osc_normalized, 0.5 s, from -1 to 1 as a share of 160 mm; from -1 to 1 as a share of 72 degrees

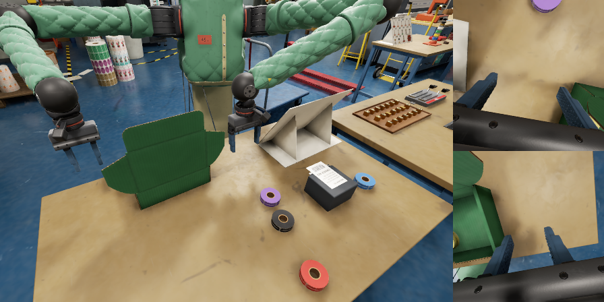R 784 -420 159, 16 7 -98, 42 -91 0, 50. L 685 75 129, 9 4 -99, 43 -90 0, 95. Base. Camera 1326 -65 611, -78 9 -62, 10 99 1

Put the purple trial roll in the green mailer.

[0.001, -0.004, -0.003, 0.000, 0.000, 0.000, 0.10, 0.747, 0.327, -0.115, -0.012, 0.019, 0.000, -0.79, 0.000, 0.000, 0.000]
